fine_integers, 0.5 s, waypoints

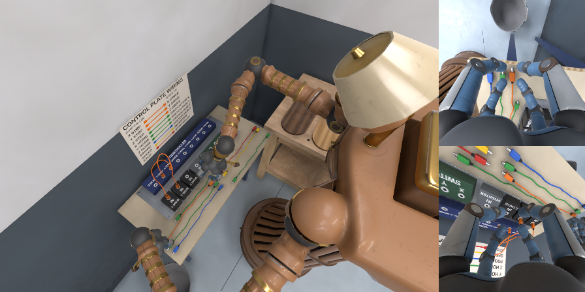R 547 119 196, 30 13 -95, 30 93 22, 42, tips 0 -31 179, 31 0 179, 1 31 178, -31 0 179. L 570 535 55, -1 -1 -100, 69 72 -1, 37, tips 0 29 179, 29 0 179, 0 -28 179, -29 0 179. Base. Camera 230 510 1221, 28 -46 -84, -86 -50 -1
54661,11928,19583,4883,28117,2650,4229,0,-3102,17889,3139,37,17880,52,3087,17829,-3139,31,17910,56991,53483,5548,-11642,-29144,110,3741,0,2860,17877,2867,34,17883,21,-2841,17881,-2866,-20,17858,0,0,0

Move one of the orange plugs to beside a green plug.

51130,2773,15574,-2506,27783,5273,4219,0,-3109,17889,3128,37,17883,50,3071,17749,-3129,31,17914,56995,53469,5549,-11642,-29151,76,3768,0,2864,17876,2922,34,17837,21,-2897,17877,-2903,-20,17874,-16,1,-2
